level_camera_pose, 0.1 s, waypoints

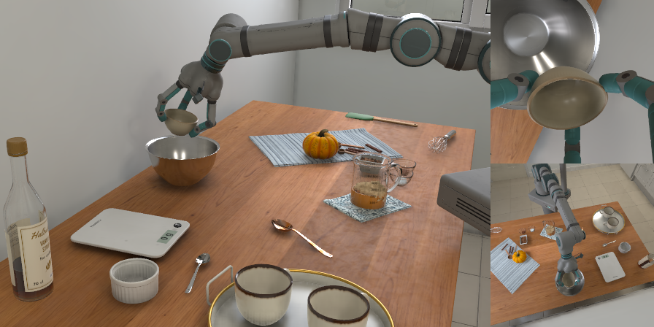R -162 461 1511, -47 84 27, -73 -54 42, 79, tips 0 -54 179, 40 24 179, -40 24 178. Camera 636, 1 36 93, 100 -3 0
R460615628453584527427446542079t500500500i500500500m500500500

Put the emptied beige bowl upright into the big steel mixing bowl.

R460616628452584524425446538065t500516497i479488493m521488493
